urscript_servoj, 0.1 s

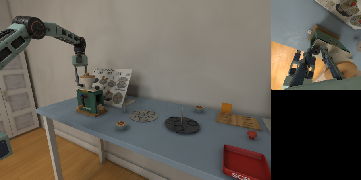R joints -3 44 14 58 -15 92 158, 587 66 193, -20 -15 -97, 60 -80 -1, 31. Torso joints 348. Base. Camera -80 -693 373, 86 45 -25, 46 -89 -2
servoj([-0.0552, 0.7689, 0.2360, 1.0128, -0.2575, 1.6133, 2.7586])
rq_move(198)
set_torso([0.348])
set_base([0.000, 0.000, 0.0000])

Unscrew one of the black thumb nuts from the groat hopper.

servoj([-0.0561, 0.7579, 0.2461, 1.0349, -0.2772, 1.5980, 2.6936])
rq_move(222)
